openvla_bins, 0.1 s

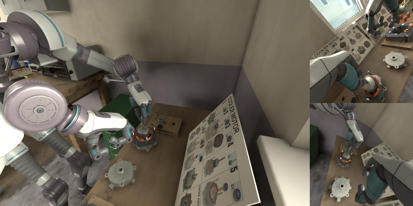R -123 143 437, 5 86 51, 78 -35 51, 21, tips 24 29 134, 25 87 136, 8 54 93. L -56 73 643, 5 87 48, -69 -32 65, 0, tips 21 -45 153, 25 -70 155, 9 -55 79. Base. Camera 535, -4 -86 -51

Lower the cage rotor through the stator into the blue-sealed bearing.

128 128 128 128 128 128 45 128 128 128 128 128 128 128 128 128 128 129 129 128 128 128 0 128 128 128 128 128 128 128 128 128 128 128 128
